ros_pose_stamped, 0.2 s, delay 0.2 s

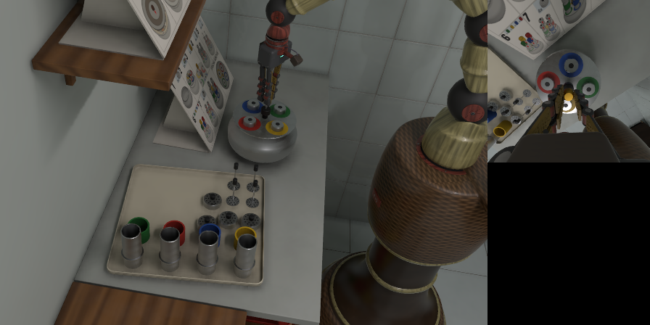R 529 -237 209, 0 0 -100, -78 -62 0, 22. Camera 883 1023 1168, -17 -70 -69, -98 15 9
pose: {position: {x: 0.5294, y: -0.2372, z: 0.2086}, orientation: {x: -0.901, y: 0.434, z: 0.002, w: 0.001}}
gripper: {position: 0.0219}

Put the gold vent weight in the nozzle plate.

pose: {position: {x: 0.5305, y: -0.2369, z: 0.2059}, orientation: {x: -0.901, y: 0.434, z: 0.001, w: 0.001}}
gripper: {position: 0.0000}
